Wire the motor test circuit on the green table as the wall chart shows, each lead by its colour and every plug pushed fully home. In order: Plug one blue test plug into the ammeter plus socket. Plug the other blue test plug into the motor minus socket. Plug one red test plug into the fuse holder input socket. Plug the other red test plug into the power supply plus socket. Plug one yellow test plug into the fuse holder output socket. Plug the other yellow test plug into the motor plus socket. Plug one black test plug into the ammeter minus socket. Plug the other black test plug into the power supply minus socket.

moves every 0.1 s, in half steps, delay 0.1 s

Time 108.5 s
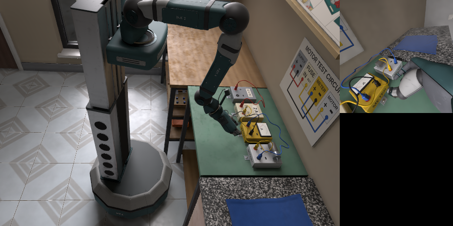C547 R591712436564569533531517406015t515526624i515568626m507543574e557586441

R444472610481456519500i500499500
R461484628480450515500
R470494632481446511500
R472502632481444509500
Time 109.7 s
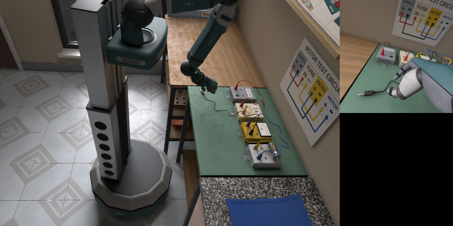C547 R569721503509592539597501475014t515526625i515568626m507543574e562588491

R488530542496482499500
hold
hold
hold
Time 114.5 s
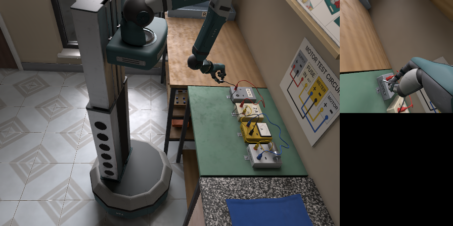C547 R588710513545589494574466558000t516535624i516557625m507545563e558585502

R545492489462480463500
R545496489462482463500
R545502491460484464500
R545510491460486464500
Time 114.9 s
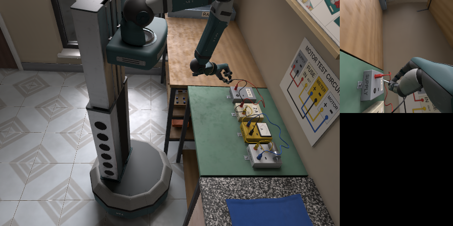C547 R598708511568570481555467577000t516535624i516557625m507545563e560590501

R543520491460488464500
R541534491462490467500
R535546492467492473500
R526550496475494480500
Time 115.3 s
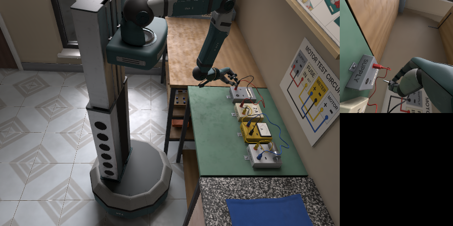C547 R609712509586541470540481590000t516535624i516557625m507545563e562606500

R514548500484496486500
R506530501491498493500
R500512500
R500500500500500500500
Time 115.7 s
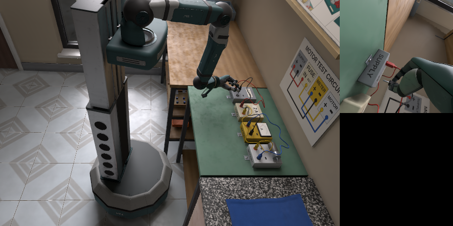C547 R612719508590530468537487592000t516535624i516557625m507545563e561615499

hold
R500500500
hold
hold
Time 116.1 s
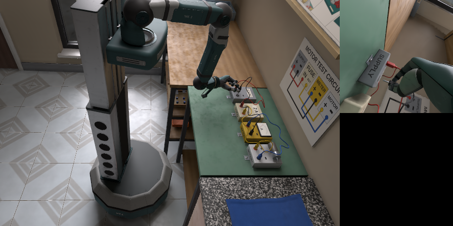C547 R612719508590530468537487592000t516535624i516557625m507545563e561615499

hold
hold
hold
hold
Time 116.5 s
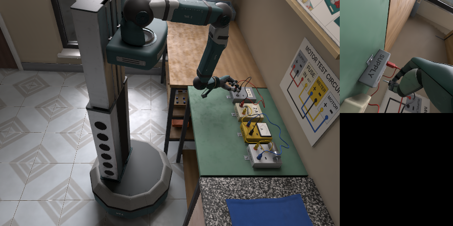C547 R612720508590530468537487592000t516535624i516557625m507545563e561615499

hold
hold
hold
hold
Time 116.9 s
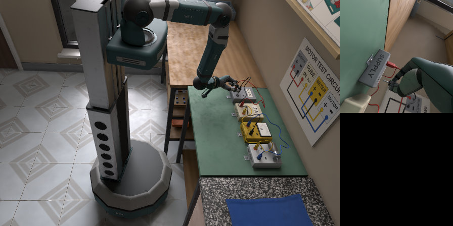C547 R612720508590530468537487592000t516535624i516557625m507545563e561615499

R500506500502500500500
R502514500
R502514500
R500510500
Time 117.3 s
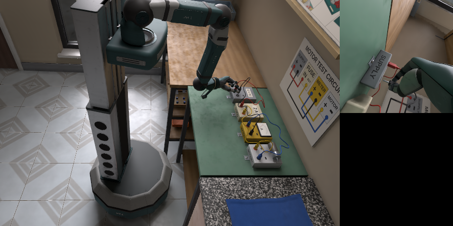C547 R612721508590530468537486592000t516535624i516557625m507545563e561617499

R500508500
R500508500
R500508500
R500506500
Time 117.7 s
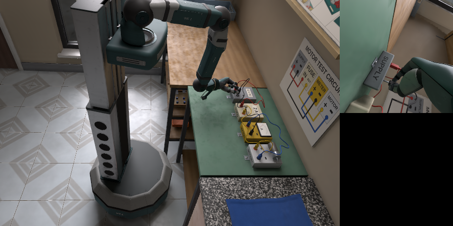C547 R612723508590530468537486592000t516535624i516557625m507545563e561619499

hold
hold
hold
R500506498503500504500
R500512498503502508500
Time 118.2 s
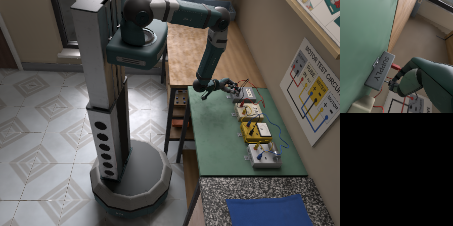C547 R612724508590530468537486592000t515535624i516557625m507545563e561619499

R500514498504502510500
R500516500504502510500
R500516500504502510500
R500520500504502510500
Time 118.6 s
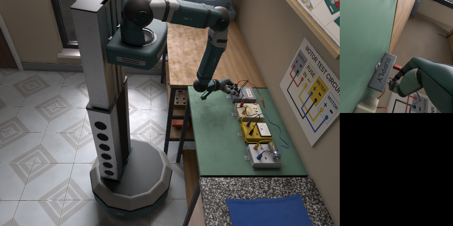C547 R612726508588536468539486591000t514536623i516557625m507545563e561619499

R500522500t507528488i506471485m500501500
R500524500
hold
hold
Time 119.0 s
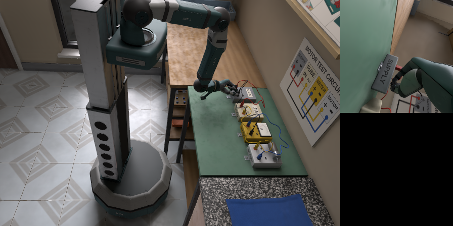C547 R612729508587539468539486591000t510536623i516557625m507545562e561620499

R500504500t508527488
R500496500
R502496500
hold
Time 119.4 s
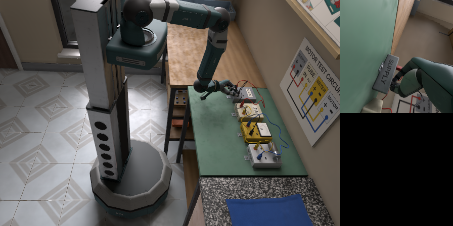C547 R612728508586539468540486591000t511536623i516557625m507545563e561619499

R500498500
hold
Rt504521492i504477490
Rt501507498i501492498
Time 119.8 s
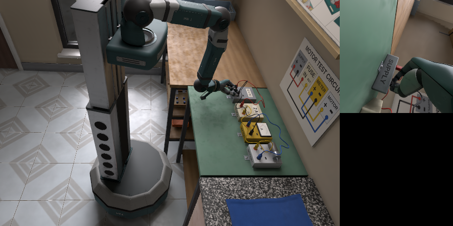C547 R612728508586540468540486591000t512536623i516557625m507545563e561619499

Rt500499500i500501500
R498498500t500497500i499503500
R494496503t500496500i499505500
R483490505500498500500t502491500i499510499m500498503
R467482509500496502500t503492500i499508499m500499504
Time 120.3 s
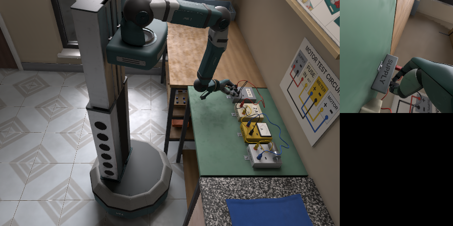C547 R611727509586540469539486591007t512532624i516561626m507545563e561618499

R447472512503494504500t503496501m499500506
R429460513506494509500i500501500m500500504
R410450508509496517500
R403442499512500526500m500498505
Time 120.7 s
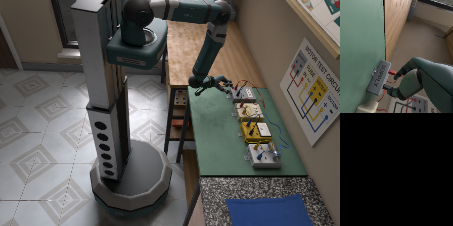C547 R602722511586543472537486592016t515526624i515568625m506544568e561612502

R410440482518508536500
R426440469523518541500
R443444460525524541500m500501502
R453448457522528539500
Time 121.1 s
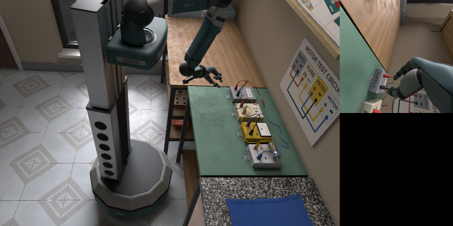C547 R583711508572565475545484588014t515526625i515567625m506542573e559594504

R463452457520530537500
R469458460519530533500
R477468467516526526500
R484478474511520519500
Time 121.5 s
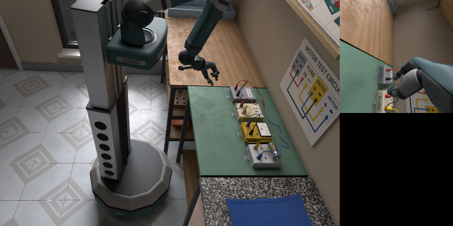C547 R573702501547584475565486575014t515526625i515567625m507543574e556575498

R494488485
R499496492501504504500
hold
hold
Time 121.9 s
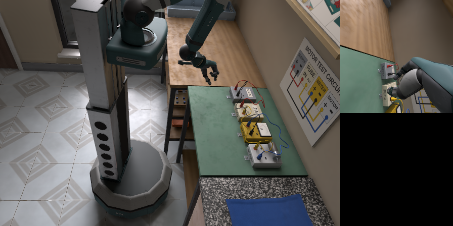C547 R571699497538589475572488568014t515526625i515567625m507543574e555568494

hold
hold
hold
hold
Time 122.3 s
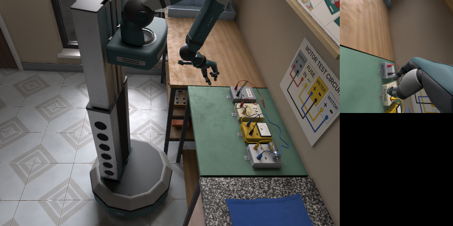C547 R571699497538589475573488568014t515526625i515567625m507543574e555568494

hold
hold
hold
hold
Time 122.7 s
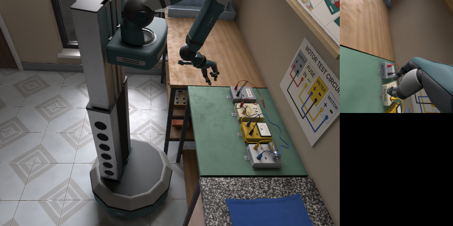C547 R571699497538589475573488568014t515526625i515567625m507543574e555568494

done
